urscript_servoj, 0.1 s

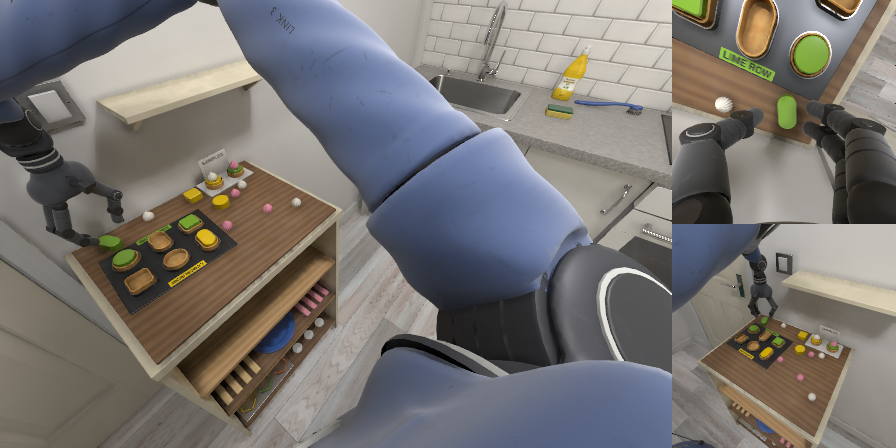R joints 115 4 -121 81 -65 29 47, 845 96 84, 0 -1 -100, -49 87 -1, 53, tips 0 -39 177, 15 38 178, -15 37 178. Torso joints 606. Base. Camera 120 -53 564, 54 -45 -71, -64 -77 0
servoj([2.0113, 0.0632, -2.1137, 1.4104, -1.1367, 0.5025, 0.8268])
rq_move(165)
set_thumb([0.000, -0.039, 0.177])
set_index([0.015, 0.038, 0.178])
set_middle([-0.015, 0.037, 0.178])
set_torso([0.606])
set_base([0.000, 0.000, 0.0000])

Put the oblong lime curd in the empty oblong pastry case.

servoj([2.0026, 0.0410, -2.1323, 1.3858, -1.1108, 0.4992, 0.7365])
set_index([0.015, 0.037, 0.178])
set_base([0.000, 0.000, 0.0003])
